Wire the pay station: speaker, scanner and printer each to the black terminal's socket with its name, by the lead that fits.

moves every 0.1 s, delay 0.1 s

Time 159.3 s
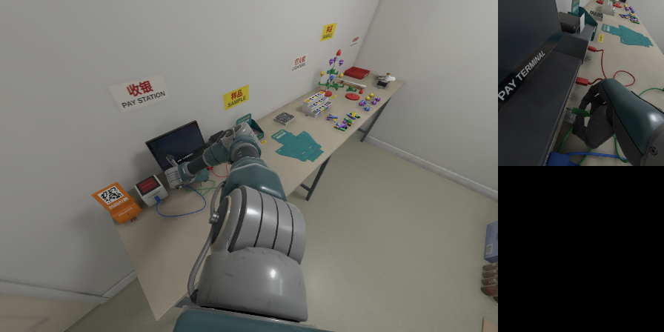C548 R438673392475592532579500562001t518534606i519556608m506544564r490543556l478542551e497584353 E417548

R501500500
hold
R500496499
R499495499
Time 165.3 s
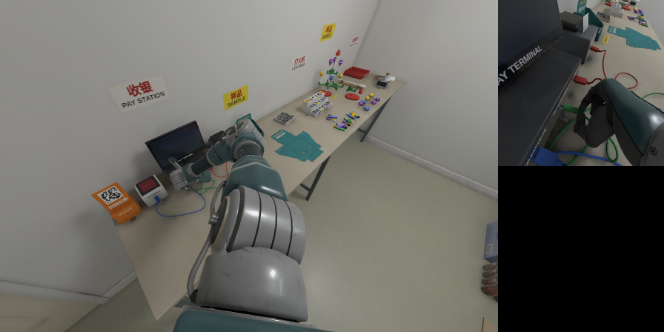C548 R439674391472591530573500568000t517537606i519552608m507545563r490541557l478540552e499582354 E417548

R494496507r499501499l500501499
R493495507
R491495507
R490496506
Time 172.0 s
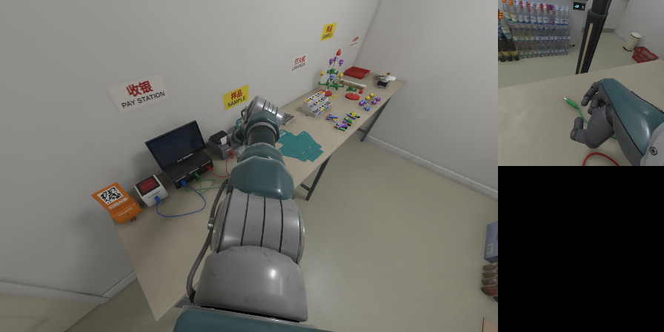C548 R512667382541591499499499400012t517528606i518567608m506543574r490540566l478539560e511565357 E417548

R507504501501508500500
R503501499500504501500
R501500498500501500500
R500499498
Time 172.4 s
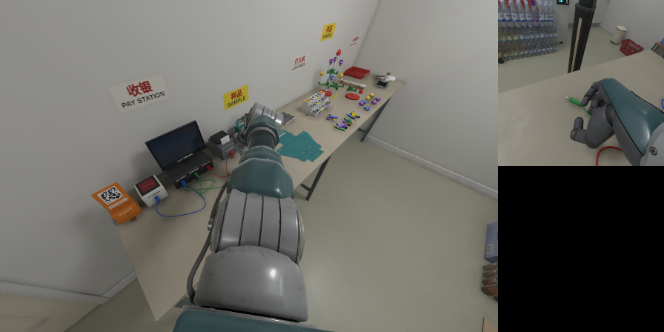C548 R514669383540592495488500401012t517528606i518567608m506543574r490540566l478539560e511569356 E417548

hold
hold
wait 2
R500499497
hold
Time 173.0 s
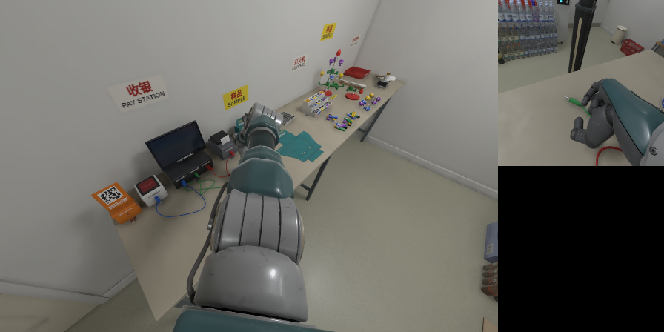C548 R514669383541591495488500401012t517528606i518567608m506543574r490540566l478539560e511569356 E417548

hold
hold
R502501495500501500500
R503503491500503500500
R506506484500505500500
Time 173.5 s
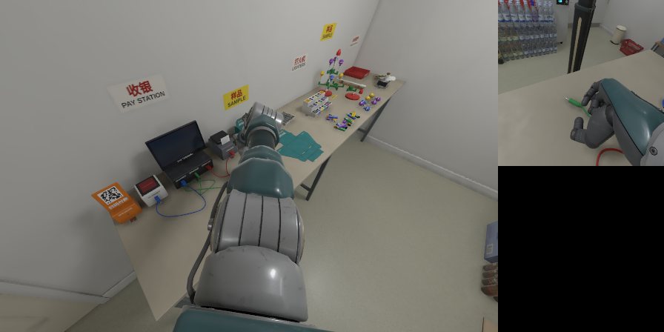C548 R515670382541591495487500401012t517528606i518567608m506543574r490540566l478539560e512569357 E417548

R508508479500507500500
R508508478500507500500
R506507482500505501500
R504505489500503501500
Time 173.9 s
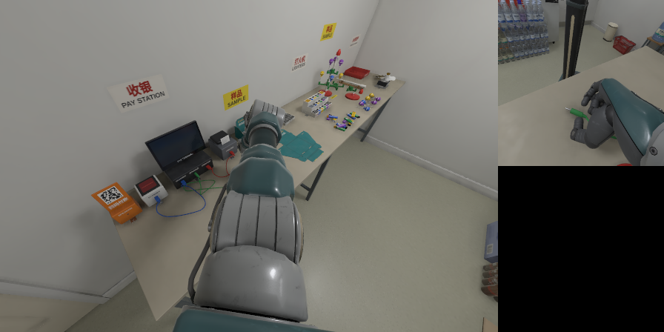C548 R517674374540591491478500402012t517528606i518567608m506543574r490540566l478539560e513567357 E417548

R502505495
R500508497
R500511498
R500513498
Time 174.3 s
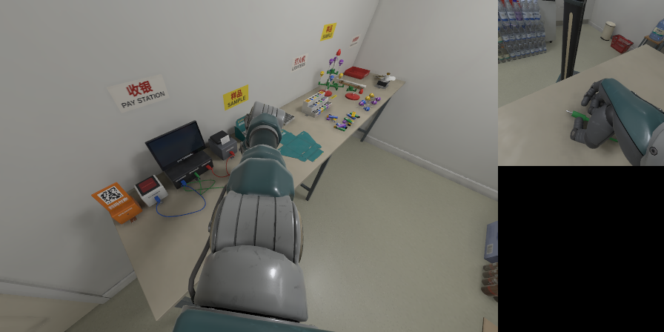C548 R518677372539591490476500403012t517528606i518567608m506543574r490540566l478539560e513568357 E417548

R500512499
R500510499
R500506499
R500503498
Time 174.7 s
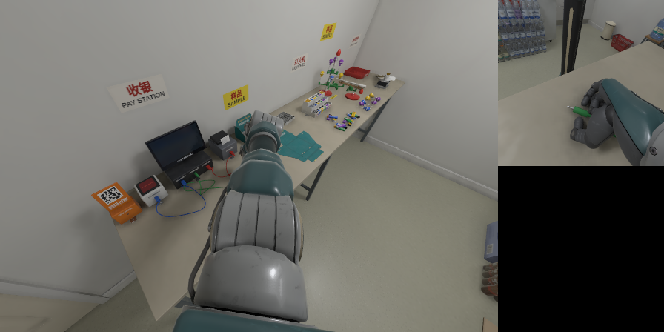C548 R518681373539591490476499403012t518528606i518567608m506543574r490540566l478539560e513574356 E417548

hold
Ri499499501
hold
Rt499500501
R500502499
R499501499500501500500t500502501i500497501
R499501499501502500500t500504500i501495500
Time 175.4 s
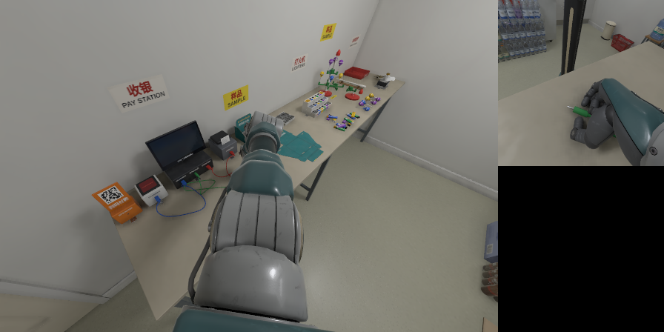C548 R518681373539591490477499403011t518528606i517566608m506543574r490540566l478539560e513574356 E417548

R499500499t500504500
Ri500495500
Rt499502500i500495500
Rt499502500
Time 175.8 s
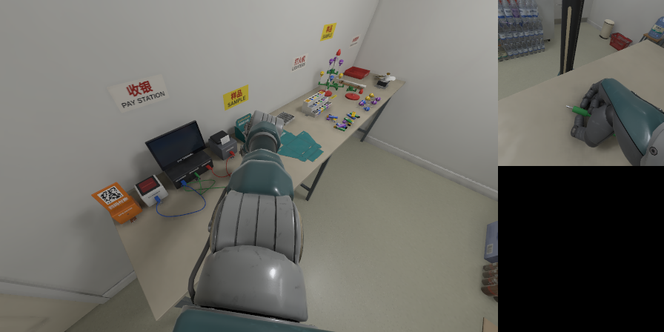C548 R518681373539592490475500403005t518532606i518560607m506543574r490540566l478539560e513574356 E417548

Rt500502500i501495500
Rt500503500i501495500
Rt500499500i500499500
Rt500502498i500499498m500501499r500500499l500500499
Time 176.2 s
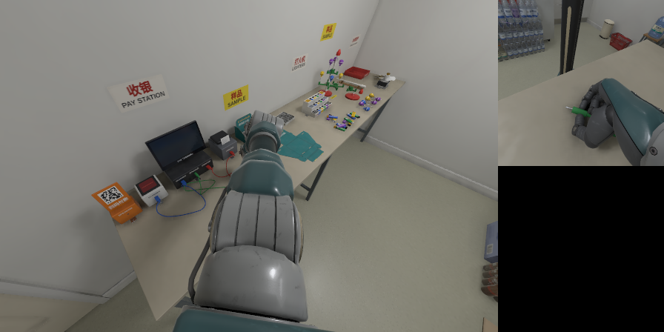C548 R518681373539592490475500403001t518534606i519557608m506543574r490540566l478539560e513574356 E417548

Rt500505497i500497497m501500497r500500497l501500497
Rt500504498i500497498
Rt500502500i500498500m500500497r500500497l501501497
Rt500501500m500500497r500500497l500500498
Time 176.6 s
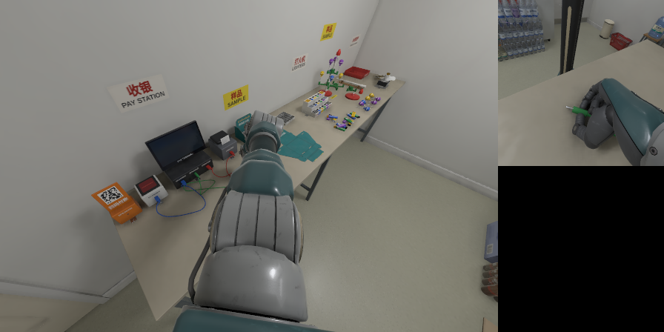C548 R518681373539592490475500403000t518535605i519557607m507543571r490540563l479539557e513574355 E417548

Rm500500497l500500498
Rt500502499i500497499m500501498r500501498l500501498
Rm500501498r500501498l500501498
Rt500504499i501496499m500501498r500501498l500501498
R500495498m500500497r500501498l500501498
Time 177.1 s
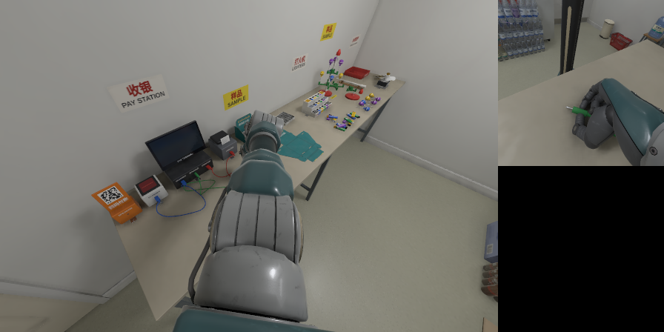C548 R518681373539592490475500403001t518534606i519557607m507544567r490541560l479541554e513574356 E417548

R500489498i501495498
R501480499m500500498r500501498
R500473498l500500499
R495469494500497501500t501504498
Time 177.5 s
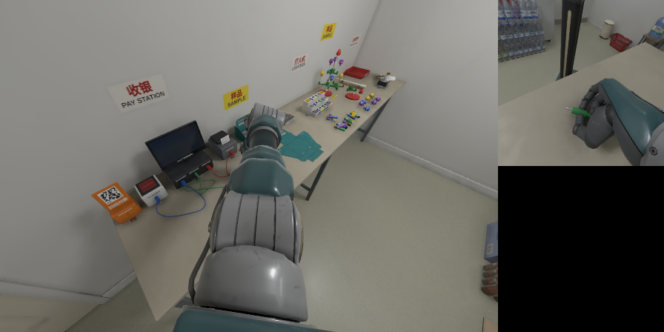C548 R518676373539592490475500403001t517534606i519556608m507544564r490542557l478541552e513569356 E417548

R488471490501492502500i501496498
R478478484502487504500
R470485478503482505500
R465489474503478506500
